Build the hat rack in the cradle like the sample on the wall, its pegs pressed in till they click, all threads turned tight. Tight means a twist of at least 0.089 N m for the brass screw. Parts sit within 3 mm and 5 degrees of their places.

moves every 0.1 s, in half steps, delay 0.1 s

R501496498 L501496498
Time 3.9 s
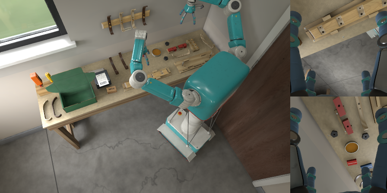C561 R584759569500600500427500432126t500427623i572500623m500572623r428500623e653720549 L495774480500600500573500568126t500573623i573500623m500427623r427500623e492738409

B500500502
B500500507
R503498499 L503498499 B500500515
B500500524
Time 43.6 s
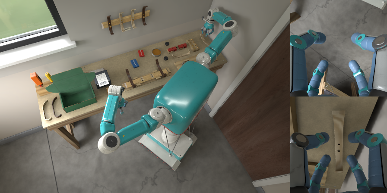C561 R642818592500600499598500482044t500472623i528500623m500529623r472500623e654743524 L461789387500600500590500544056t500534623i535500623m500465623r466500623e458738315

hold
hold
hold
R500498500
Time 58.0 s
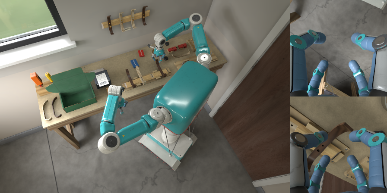C561 R533812514501600500593499537047t500470623i530500623m500530623r470500623e597745543 L461789387500600500590500544056t500534623i535500623m500465623r466500623e458738315

R609498569500442500500e637492482
R609498571500440500500
R608500568499440502500
R590510558499448502500
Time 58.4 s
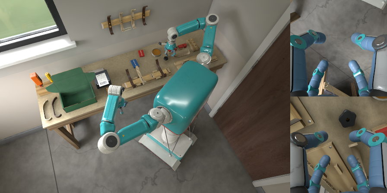C561 R556812529501600500568499573047t500470623i530500623m500530623r470500623e626744539 L461789387500600500590500544056t500534623i535500623m500465623r466500623e458738315

R568522544500460500500
R539538526501478498500
R518546513
R509530504500498500500
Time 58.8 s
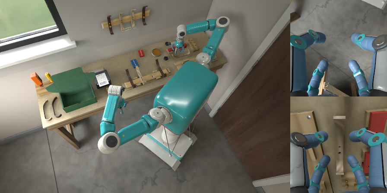C561 R572817538500600500544500590047t500470623i530500623m500530623r470500623e641743533 L461789387500600500590500544056t500534623i535500623m500465623r466500623e458738315

hold
R501498498
hold
hold
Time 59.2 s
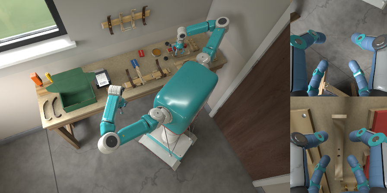C561 R573821539500600500544500590047t500470623i530500623m500530623r470500623e641744533 L461789387500600500590500544056t500534623i535500623m500465623r466500623e458738315

hold
R509520504t500503499i497500499m500496499r503500499
R516544507t500509497i488500496m500487496r512500496
R515556505t500503499i496500499m500495499r504500499
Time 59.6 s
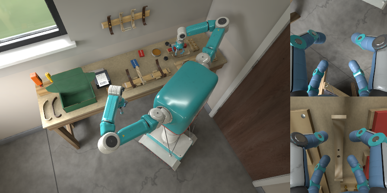C561 R573823539500600500544500590046t500470623i530500623m500529623r471500623e641744533 L461789387500600500590500544056t500534623i535500623m500465623r466500623e458738315

R508556501t500498501i502500501m500503501r497500501
R504546500
R503532499
R500516500
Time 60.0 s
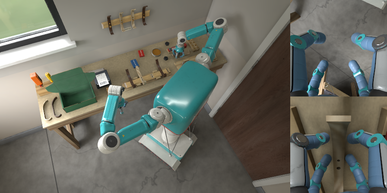C561 R575835540500600500544500590041t500472623i527500622m500527623r473500622e639748535 L461789387500600500590500544056t500534623i535500623m500465623r466500623e458738315

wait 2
Rr500500501
Rt500504501i497500501m500497501r503500501
Rt500505500m500496500r504500500
Rt500505500i496500500m500495500r505500500
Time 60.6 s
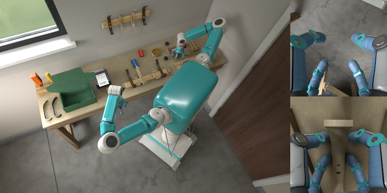C561 R575837540500600500544500590043t500472623i528500623m500528623r472500623e639749535 L461789387500600500590500544056t500534623i535500623m500465623r466500623e458738315

Rt500505500i495500500m500495500r505500500
Ri495500500m500496500r505500500
Rt500514493i479500491m500480491r520500491
Rt500527483i464500475m500465475r535500476
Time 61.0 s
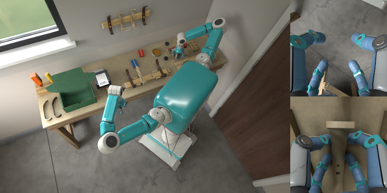C561 R575837540500600500544500590033t500477624i524500624m500523623r477500623e639748535 L461789387500600500590500544056t500534623i535500623m500465623r466500623e458738315

Rt500528481i463500472m500464473r535500473
R503496499t500523486i469500479m500468478r531500479
R503470499t500521488i471500482m500470481r530500481
R502440501t500520488m500471481r529500481
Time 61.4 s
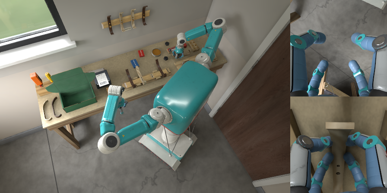C561 R575837540500600500544500590027t500480622i521500622m500520622r479500622e639749535 L461789387500600500590500544056t500534623i535500623m500465623r466500623e458738315

R500414500i472500483
R498404495500502500500t500519489i473500484m500472482r528500482
R485412480500510500500
R468430464500524500500
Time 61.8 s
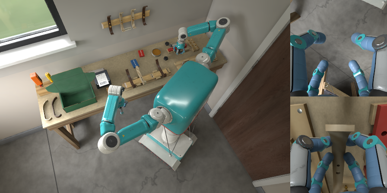C561 R575821540500600500544500590027t500480622i521500622m500520622r479500622e643744531 L461789387500600500590500544056t500534623i535500623m500465623r466500623e458738315

R448458444499548497500
R436482428499572497500e427500535
R426494416498582499500
R421496412498582499500
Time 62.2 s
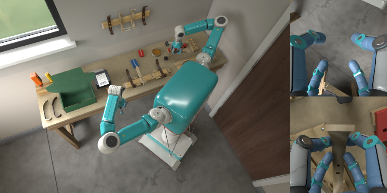C561 R565811528501600500572500570027t500480622i521500622m500520622r479500622e635743536 L461789387500600500590500544056t500534623i535500623m500465623r466500623e458738315

R419500407499582497500
R415498405499586497500e365504523
R417498406498586499500e366494506
R422498410498582499500
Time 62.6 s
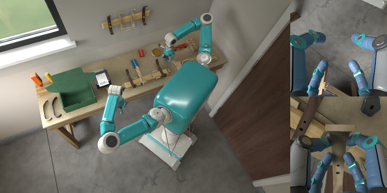C561 R547811509502600498599498516027t500480622i521500622m500520622r479500622e609744543 L461789387500600500590500544056t500534623i535500623m500465623r466500623e458738315

R437498426498566499500
R454498446500548500500
R477498472500526500500
R493498490499510502500
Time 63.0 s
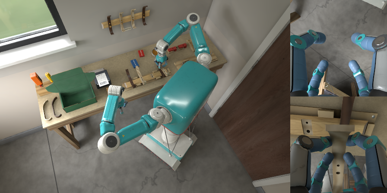C561 R533811493502600497595498468027t500480622i521500622m500520622r479500622e586743541 L461789387500600500590500544056t500534623i535500623m500465623r466500623e458739315

hold
hold
R478508505
R451522511500498500500
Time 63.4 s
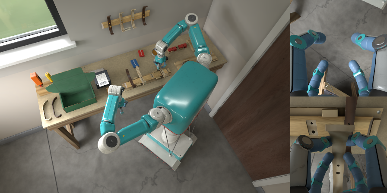C561 R532811492501600497593498463027t500480622i521500622m500520622r479500622e585743540 L461789387500600500590500544056t500534623i535500623m500465623r466500623e458739315

R433532514
R427536516500498500500
R437544513
R454550510500498500500
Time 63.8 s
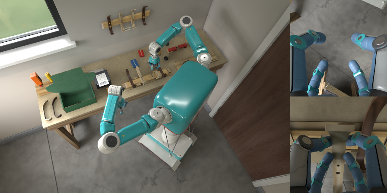C561 R518818495501600497593498464027t500480622i521500622m500520622r479500622e575749538 L461789387500600500590500544056t500534623i535500623m500465623r466500623e458739315

R475548506
R491542500
R498532499
R503520499e495506498
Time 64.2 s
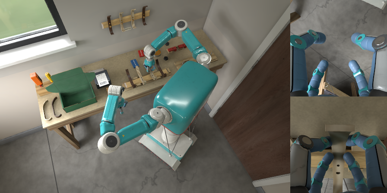C561 R512828496502600496594497465027t500480622i521500622m500520622r479500622e569756537 L461789387500600500590500544056t500534623i535500623m500465623r466500623e458739315

R503508499t500519490m499471481
hold
hold
Rt500514493i479500489m499477487r522500487
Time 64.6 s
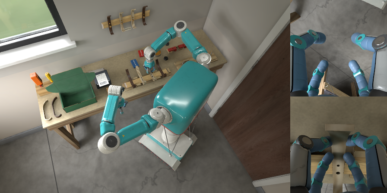C561 R512831496501600497594498465027t500480622i521500622m500520622r479500622e568757537 L461789387500600500590500544056t500534623i535500623m500465623r466500623e458739315

Rt500505498i492500497m500492497r508500497
Rt500499500i501500500m500501500r499500500
Rt500498500i502500500m500502500r498500500
Rt500498500i502500500m500504500r496500500
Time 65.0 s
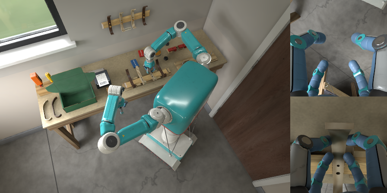C561 R512831496501600496594497465029t500478623i522500622m500521622r479500622e568757537 L461789387500600500590500544056t500534623i535500623m500465623r466500623e458739315

Rt500497499i503500499m500505500r495500500
Rt500494500i506500500m500508500r492500500
Rt500493501i507500501m500506501r494500501
Rt500496501i504500501
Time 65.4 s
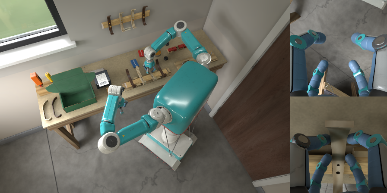C561 R512832496501600497594497465041t500473622i528500622m500527622r472500622e568757537 L461789387500600500590500544056t500534623i535500623m500465623r466500623e458739315

hold
Rm500501500
R501496498
hold
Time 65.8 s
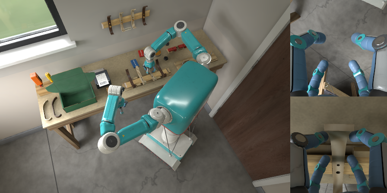C561 R512832496501600497594497465046t500470623i530500623m500530623r470500623e568757537 L461789387500600500590500544056t500534623i535500623m500465623r466500623e458739315

hold
hold
R500496500
hold
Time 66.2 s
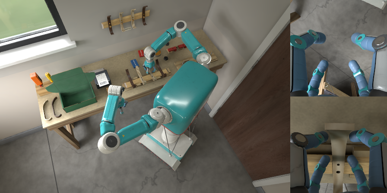C561 R512831496501600497594497465047t500470623i530500623m500530623r470500623e568756537 L461789387500600500590500544056t500534623i535500623m500465623r466500623e458739315

R501490498
R503478499
R502456501
R504438502
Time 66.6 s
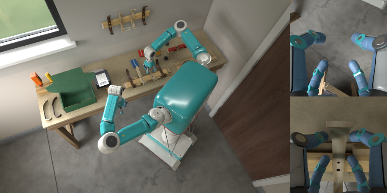C561 R512829496501600497594497465047t500470623i530500623m500530623r470500623e569755537 L461789387500600500590500544056t500534623i535500623m500465623r466500623e458739315

R513424510
R529422524500498500500
R550444544502480501500
R570474564502462501500
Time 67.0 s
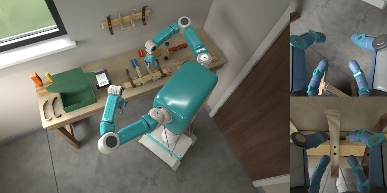C561 R515815499501600497594498466047t500470623i530500623m500530623r470500623e575748538 L461789387500600500590500544056t500534623i535500623m500465623r466500623e458739315

R584492577500456500500
R590496582500458500500
R592498583500458500500e615494508
R592498583502458501500e615490497
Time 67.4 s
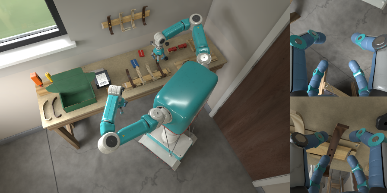C561 R532811515501600498600499495047t500470623i530500623m500530623r470500623e597746543 L461789387500600500590500544056t500534623i535500623m500465623r466500623e458739315

R592498583502458501500
R592498583500458500500
R592498583500458500500
R592498583502458501500
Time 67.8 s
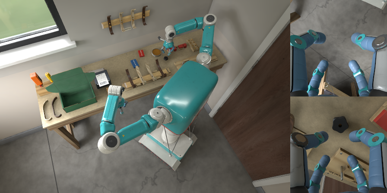C561 R552812533501600498597499526047t500470623i530500623m500530623r470500623e622745541 L461789387500600500590500544056t500534623i535500623m500465623r466500623e458738315

R592498583502458501500
R590498582500458500500
R591498585500458500500
R593498586502458501500
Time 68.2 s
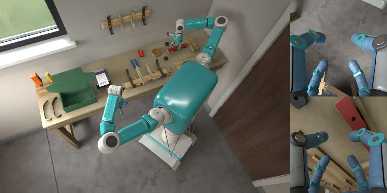C561 R572812551501600499584500554047t500470623i530500623m500530623r470500623e640743533 L461789387500600500590500544056t500534623i535500623m500465623r466500623e458738315

R594498584502458501500
R592498583500456500500
R592498583500456500500
R589500581502458501500
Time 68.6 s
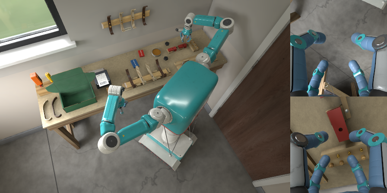C561 R592812570500600499564501577047t500470623i530500623m500530623r470500623e648742527 L461789387500600500590500544056t500534623i535500623m500465623r466500623e458738315

R578508570502462501500
R563518555500468500500
R541532536501480498500
R520540518
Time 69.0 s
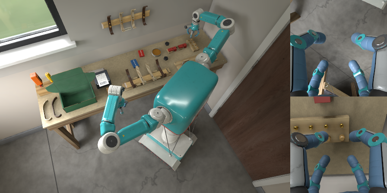C561 R609814585499600499540501592047t500470623i530500623m500530623r470500623e649743527 L461789387500600500590500544056t500534623i535500623m500465623r466500623e458738315

R507528508
hold
hold
hold
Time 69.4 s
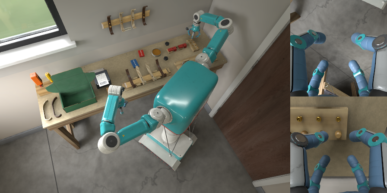C561 R612820588500600500537500593047t500470623i530500623m500530623r470500623e648744529 L461789387500600500590500544056t500534623i535500623m500465623r466500623e458738315

hold
hold
R498498499
hold
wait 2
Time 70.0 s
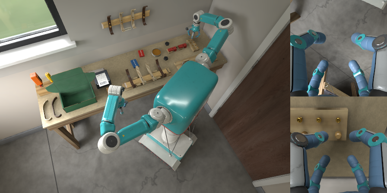C561 R612820587500600500537500593047t500470623i530500623m500530623r470500623e648744529 L461789387500600500590500544056t500534623i535500623m500465623r466500623e458738315

R501520498t500509500i492500500m500492500r509500500
R501544498t500504500i497500500m500497500r503500500
R500552500499498502500t500505498i492500498m500492498r508500497
R500544500t500505500i495500500m500495500r506500500
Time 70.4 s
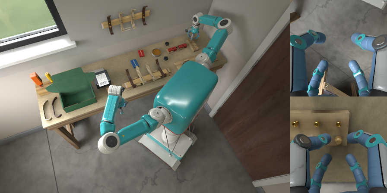C561 R611826587500600500537500593038t500475623i526500623m500526623r474500623e647745530 L461789387500600500590500544056t500534623i535500623m500465623r466500623e458738315

R501524498t500504500r504500500
Rt500503501i497500501m500497501r503500501
Rt500501500i499500500m500499500r501500500
Rt500504499i494500498m500493498r507500498
Rt500506497i491500496m500491496r509500496
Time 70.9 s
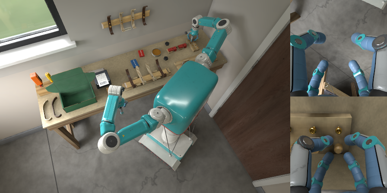C561 R611831587500600499537501593028t500480623i521500623m500521623r480500623e645747531 L461789387500600500590500544056t500534623i535500623m500465623r466500623e458738315

Ri492500497m500492497r508500497
Rt500499501i501500501m500501501r499500501
Rt500498502i503500503m500503503r497500503
Rt500501502i500500503m500500503r499500503
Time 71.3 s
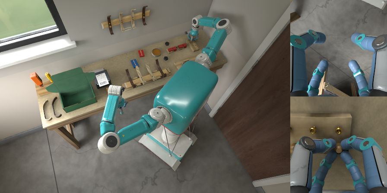C561 R612831587500600499536501593016t500485621i514500620m500514621r487500620e645747531 L461789387500600500590500544056t500534623i535500623m500465623r466500623e458738315

Rt500503501m500498501r502500501
Rt500504500i495500500m500495500r504500500
Rt500502500i498500499m500498499r502500499
Rt500506497i491500496m500491496r509500496
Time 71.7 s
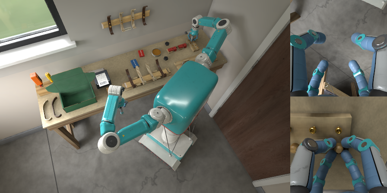C561 R611831587500600499536501593015t500486623i514500623m500514623r486500623e645747531 L461789387500600500590500544056t500534623i535500623m500465623r466500623e458738315

Rt500510494i484500491m500484491r515500491
Rt500512493i481500489m500481489r519500489
hold
R500494500i483500490m500483490r517500490
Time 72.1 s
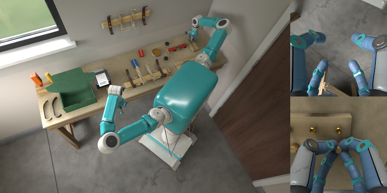C561 R612831587500600499537501593009t500489622i511500622m500511622r489500622e645747531 L461789387500600500590500544056t500534623i535500623m500465623r466500623e458738315

R500474500
R497452497
R483444475
R465448451
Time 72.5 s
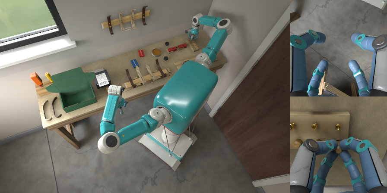C561 R611826587500600500536501593009t500489622i511500622m500511622r489500622e647745530 L461789387500600500590500544056t500534623i535500623m500465623r466500623e458738315

R447466428
R434486411
R428496402
R427496399
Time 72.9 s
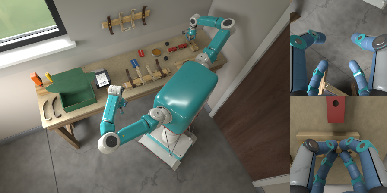C561 R600819573500600500536500593009t500489622i511500622m500511622r489500622e650742526 L461789387500600500590500544056t500534623i535500623m500465623r466500623e458738315

R425496398
R426498401
R426498401
R427498399500502500500
